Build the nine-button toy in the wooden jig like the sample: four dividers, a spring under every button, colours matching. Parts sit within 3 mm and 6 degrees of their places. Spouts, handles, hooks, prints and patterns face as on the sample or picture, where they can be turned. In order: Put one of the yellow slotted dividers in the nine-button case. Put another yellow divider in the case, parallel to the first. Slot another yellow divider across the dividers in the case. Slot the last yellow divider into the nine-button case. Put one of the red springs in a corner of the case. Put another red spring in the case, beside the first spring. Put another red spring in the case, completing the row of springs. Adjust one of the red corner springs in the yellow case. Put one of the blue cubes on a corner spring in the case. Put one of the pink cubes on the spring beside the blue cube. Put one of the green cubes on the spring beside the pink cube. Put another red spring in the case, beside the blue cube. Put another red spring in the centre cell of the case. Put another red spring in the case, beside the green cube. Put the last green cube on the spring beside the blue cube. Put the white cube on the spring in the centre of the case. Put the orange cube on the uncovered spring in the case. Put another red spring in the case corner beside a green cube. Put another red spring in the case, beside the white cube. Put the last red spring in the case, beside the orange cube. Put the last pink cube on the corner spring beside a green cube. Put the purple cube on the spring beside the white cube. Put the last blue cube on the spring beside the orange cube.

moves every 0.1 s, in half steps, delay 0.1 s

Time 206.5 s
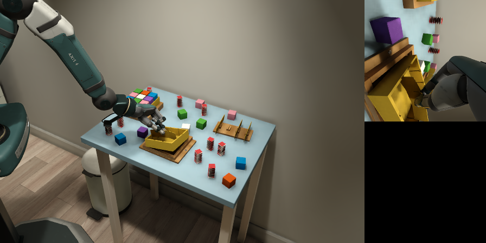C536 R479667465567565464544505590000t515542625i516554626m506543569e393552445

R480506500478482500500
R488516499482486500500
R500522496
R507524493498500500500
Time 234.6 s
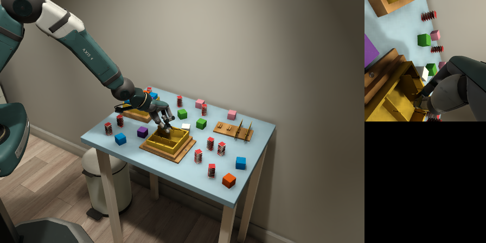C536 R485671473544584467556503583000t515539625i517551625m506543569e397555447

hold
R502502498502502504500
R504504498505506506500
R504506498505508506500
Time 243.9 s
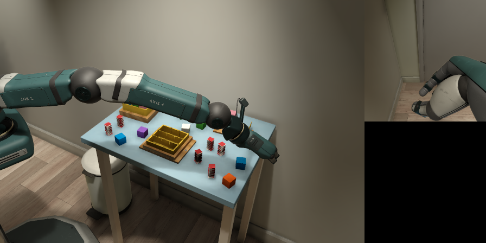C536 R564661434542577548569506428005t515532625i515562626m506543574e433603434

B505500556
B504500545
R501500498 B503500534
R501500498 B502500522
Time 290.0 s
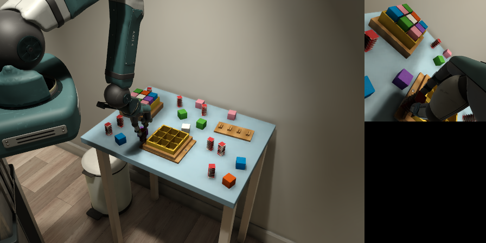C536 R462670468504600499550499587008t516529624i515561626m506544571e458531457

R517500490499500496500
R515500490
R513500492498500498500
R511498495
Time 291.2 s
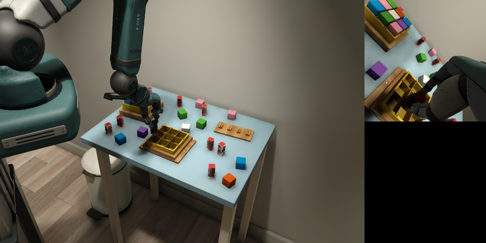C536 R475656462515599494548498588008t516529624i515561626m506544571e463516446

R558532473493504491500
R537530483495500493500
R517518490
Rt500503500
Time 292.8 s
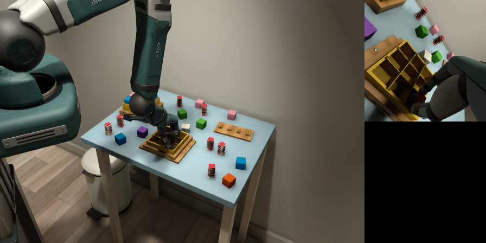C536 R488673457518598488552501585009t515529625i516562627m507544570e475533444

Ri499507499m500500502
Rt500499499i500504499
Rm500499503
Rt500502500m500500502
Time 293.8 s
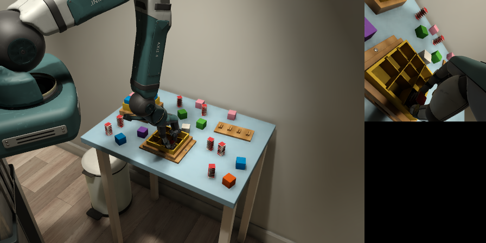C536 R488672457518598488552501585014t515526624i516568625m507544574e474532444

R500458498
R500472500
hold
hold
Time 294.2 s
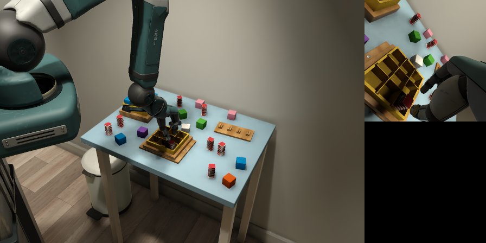C536 R488664457518598488552501585014t515526624i516568625m507544574e472524442

hold
R518502502t500498500i500502500
R539502507498502498500
R561502512498504498500
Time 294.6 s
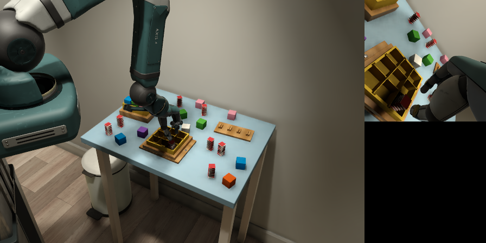C536 R490664457518598487553501585016t515526624i516569625m507544574e472524441

R575502516499504496500
R584504517499504496500
R586504518499504496500
R584502517499504496500
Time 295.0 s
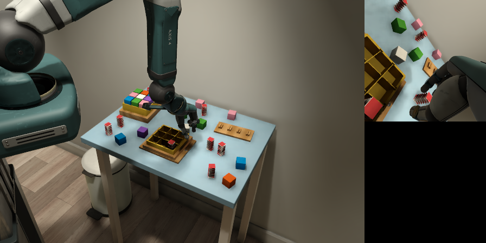C536 R506665461520597485555501583017t515524624i516570625m507544574e476525438

R577502514499502496500
R561502510499502496500
R543500508
R524500505
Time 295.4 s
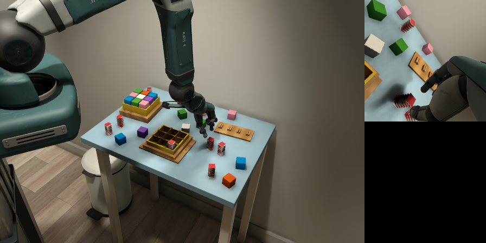C536 R521665464522596484557501582017t515524624i516570625m507544574e479527435

R508500501500500498500
hold
hold
R498514500
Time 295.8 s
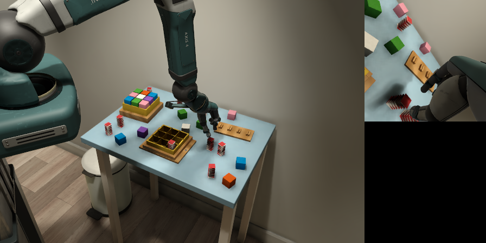C536 R523665464523596484557500582017t515524624i516570625m507544574e480528435

R498528500
R500534500
R500534500
R500530500500498498500
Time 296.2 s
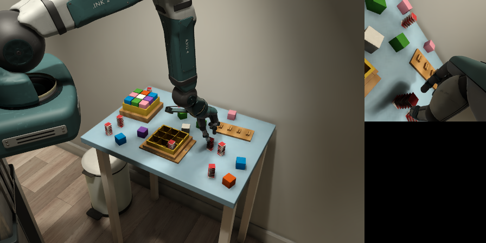C536 R523671464523596484557500582017t515524624i516570625m507544574e481532436

R500522500
R500510500500500500500
hold
R500500500
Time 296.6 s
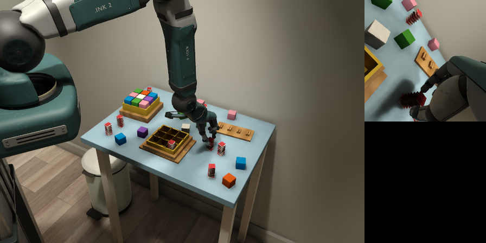C536 R523675464524596484556500583017t515524624i516570625m507544574e482537436

Rt500505500i499495500
hold
Rt500505500
Rt500504500i501494500
Rt500504500i501495500
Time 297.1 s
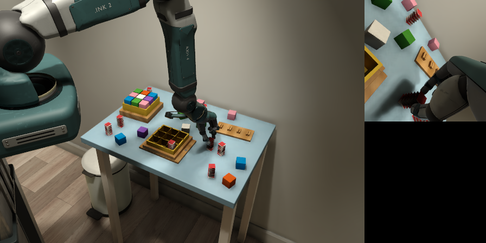C536 R523675464524596484556500583011t515529624i515565625m507544574e482537436

Rt500504500i501494500
Rt500502499i500497499
Rt500503499i500496499m500500498
Rm500500497
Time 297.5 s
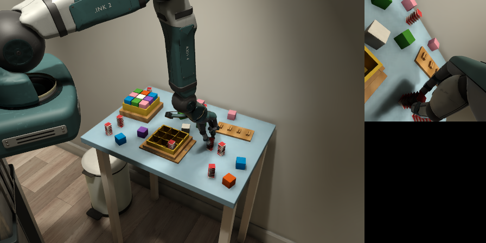C536 R523675464524596484556500583008t515530625i516562626m507544574e482537436

Rt501506499i501495499
Rm500500497
hold
hold
R494484499
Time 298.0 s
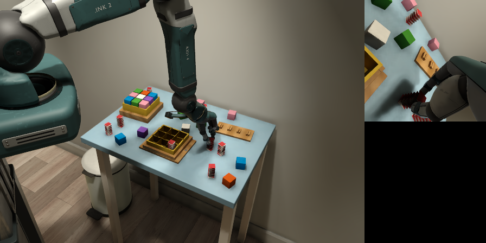C536 R523675464524596484556500583007t516531625i516562626m507544570e482537436

R484470500500498500500
R462466499500496500500t500505499m500500498
R440470498502494500500
R428478498502492500500
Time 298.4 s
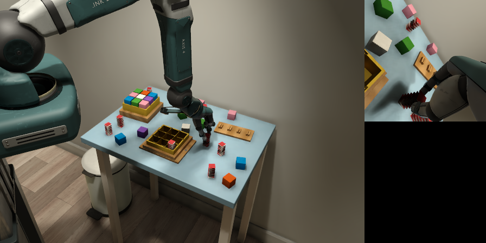C536 R517669464524596485555500584008t516531625i516562626m507544569e480532437

R432488499502492500500
R454510500500494500500
R477526503500496500500
R485522508
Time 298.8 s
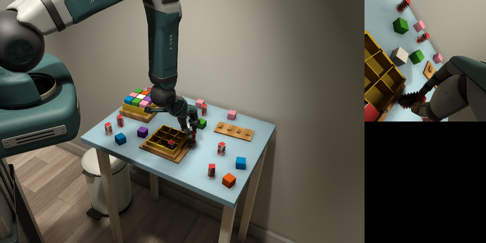C536 R505669464525596487551499586008t515531625i516562626m507544568e476529440

R485506510502498502500
R483500510
R485498508501500504500
R487500508
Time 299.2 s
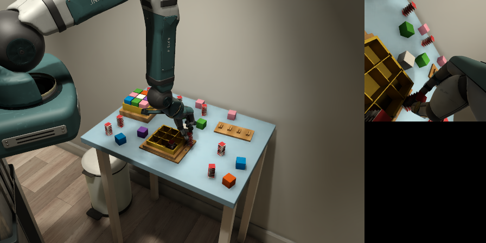C536 R502671466524596488549499587007t515531625i516562626m507544568e476531442

R491498507
R498478500
R507452495500504500500
R509422495502506502500
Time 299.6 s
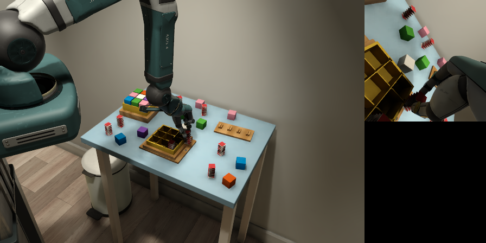C536 R501667466523597488550499587007t515531625i516562626m507544568e474529443

R502402498
R488392496502502502500
R475396493501502504500
R449414487501498504500
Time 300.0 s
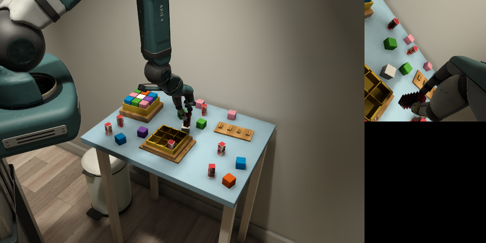C536 R500647465521597489552498585007t515531625i516562626m507544568e468511436

R426442482501494504500
R416492479501494504500
R422540482501494504500
R449578489501496504500
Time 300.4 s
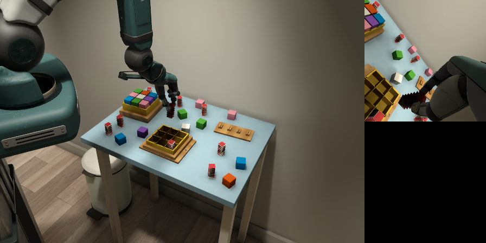C536 R485639461519598491550499587007t515531625i516562626m507544568e458499433

R476594497
R490582499502502502500
R496560499
R498532500
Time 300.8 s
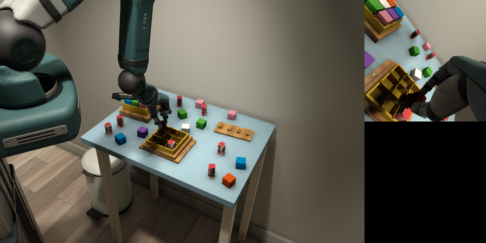C536 R480656460517598492549499587007t515531625i516562626m507544568e465515443

Rt502505499
hold
hold
R502518500503500496500
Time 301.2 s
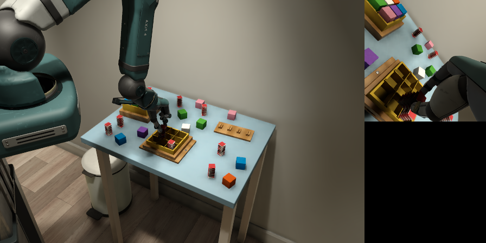C536 R480659461517598492549499587008t516531625i516562626m507544568e466519445

R502536500505498495500
R502550500503498494500
R500554500
R500548500
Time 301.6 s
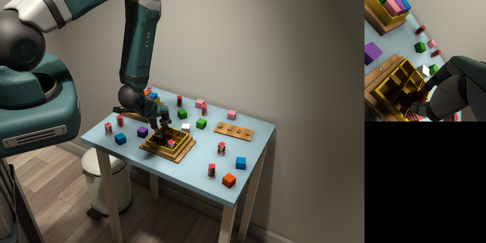C536 R480667461520598494548496587008t517531625i516562626m507544568e469527447

R500536500t500504499i500496499
R500518500t500501500i500499500
R500506500t500499500i500501500
Rt500496500i500503500
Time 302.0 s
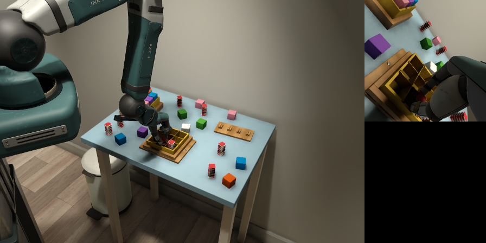C536 R480673461520598494548495587008t516530625i515563626m507544568e471535449

Rt500494500i500505500
hold
hold
Rt501496501
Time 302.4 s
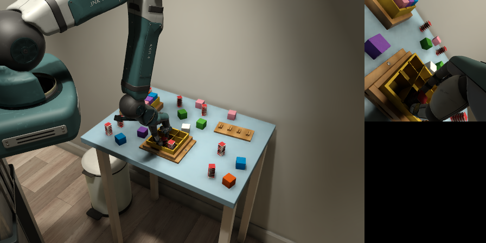C536 R480673461520598494548495587013t516527624i516567626m507544568e471535449

Rt501496501
Rt501495501
Rt501495500
hold
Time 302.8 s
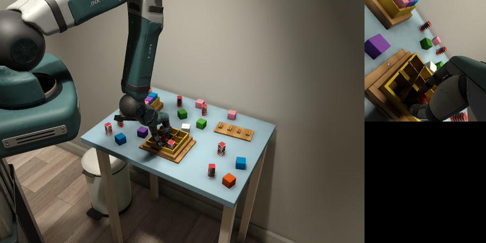C536 R480673461520598494548495587014t516527625i516568626m507544568e471535449

Rt501495500
hold
Rt502495501
hold
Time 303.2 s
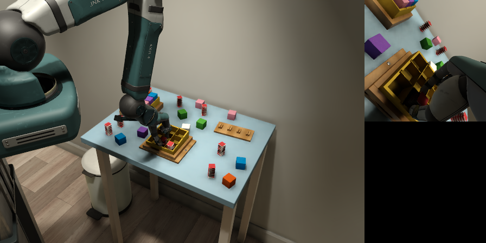C536 R480673461520598494548495587017t516524624i516568626m507544568e471535449

hold
hold
Rt501499501
R500500500500502502500
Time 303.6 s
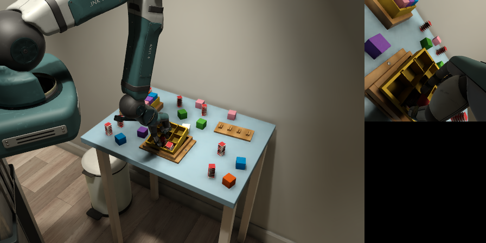C536 R480673461520598494548495587018t517523625i516568626m507544568e471535449

R502498500501508506500t501500501
R504496499503514510500
R504496499502516514500t501500500
R504496501500514512500t500502499m500500502
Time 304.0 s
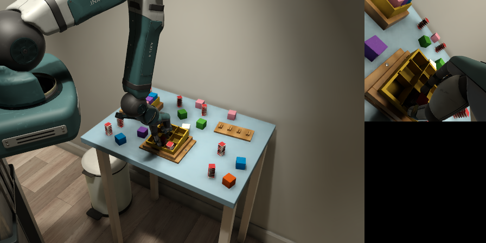C536 R480673461514599494554498584018t517523626i516568626m507544568e471534448

Rt499503499i500500499
R502500500500502502500t498503499i500499499m500501503
Rt498504499i500495499m499500505
Rt499506500
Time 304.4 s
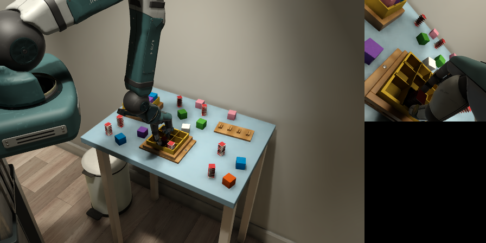C536 R481673461509599493558500581015t516525625i516567625m507544570e471532448

hold
Rt500504500i500496500
Rt500505500i500496500
Rt500503499i500498499
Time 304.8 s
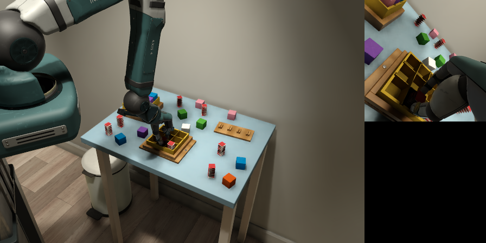C536 R481673461509599493558500581009t516530625i516563625m506544574e471532448

Rt500504499i500498499m500500498
Rt500506499i501495499m500500497
Rt500506499
Rm500500497
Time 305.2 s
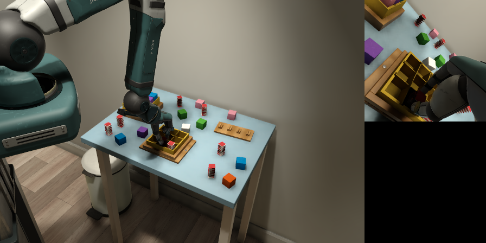C536 R481673461509599493558500581007t515531625i516563625m506544572e471532448

hold
hold
R500498500
R500496500m500500498
R500496500
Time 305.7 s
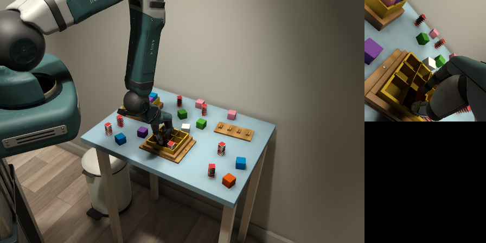C536 R481672461509599493558500581007t515531625i516563626m506544570e471532448

hold
hold
R494502501498496498500
R492506503497490496500t500504499i500496499
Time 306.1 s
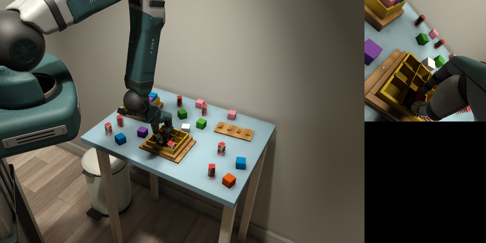C536 R481672461509599493558500582007t515531625i516563626m506544568e471532447

R494506503t500501500i500499500
R498502502t500499500i500501500
Rt500497500i500503500
Rt500495500i500505500
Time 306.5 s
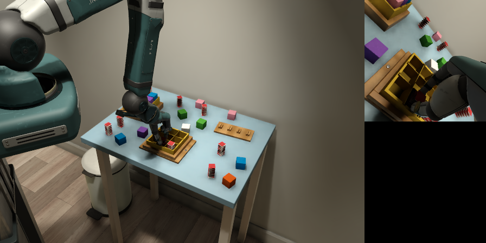C536 R480673461511599492554500584009t515530625i516564626m506544568e470533449

hold
Ri500502500m500500502
Rm500499503
Ri499499499m500499504
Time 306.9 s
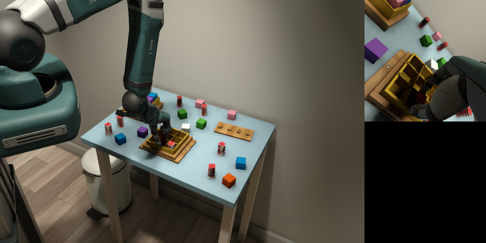C536 R480673461511599492554500584015t515526625i516568626m506544569e470533448

Rt500500499m500499503
Rm500500502
Rm500500502
hold
R500496500t500498500i500502500m500501502
R508480499
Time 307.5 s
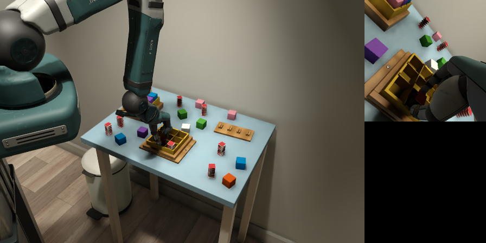C536 R480673461511599492554500584014t515526624i515568625m506543573e470533448

R520466499500504500500
R553470495500512500500
R588482494500518500500
R606492492500520500500
